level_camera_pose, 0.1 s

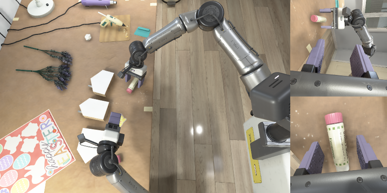R -124 887 492, -20 91 -36, -87 0 49, 62. L -176 736 242, 9 26 96, 33 -92 21, 50. Camera 1676, -7 91 41, 100 8 0
R469722373480591464413500549062 L456684310509526596533408521050

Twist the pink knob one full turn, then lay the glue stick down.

R469723373480591464413500549037 L456684311
